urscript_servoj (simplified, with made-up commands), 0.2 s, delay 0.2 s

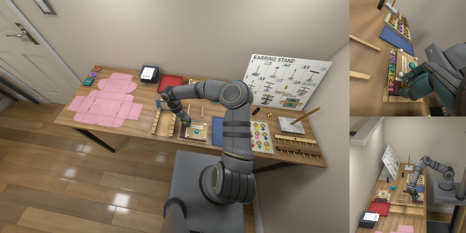R joints 2 60 54 95 -49 92 -168, 358 169 41, 0 0 -100, -53 -85 0, 16, tips 12 25 105, 19 55 106, 3 52 106. Torso joints 553. Base. Head 9 60. Camera 6 170 709, 50 8 -86, 16 -99 0
servoj([0.0397, 1.0500, 0.9341, 1.6648, -0.8485, 1.6085, -2.9280])
rq_move(204)
set_thumb([0.012, 0.025, 0.105])
set_index([0.019, 0.055, 0.106])
set_middle([0.003, 0.052, 0.106])
set_torso([0.553])
set_base([0.000, 0.000, 0.0000])
set_head([0.1647, 1.0424])

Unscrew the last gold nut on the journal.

servoj([0.2384, 1.0519, 0.9047, 1.6193, -0.4329, 1.3942, -2.3605])
rq_move(163)
set_thumb([0.012, 0.018, 0.105])
set_index([0.018, 0.062, 0.106])
set_middle([0.003, 0.061, 0.106])
